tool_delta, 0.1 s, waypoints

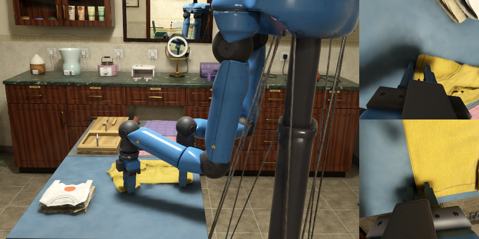R 23 630 1237, -4 100 6, -2 -6 100, 29. L -173 630 1181, -3 100 6, -47 -7 88, 29. Base. Camera 644, 1 30 95, 100 -2 0

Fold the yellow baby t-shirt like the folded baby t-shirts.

R500504500500500500489 L500502500499501501488 B500500500
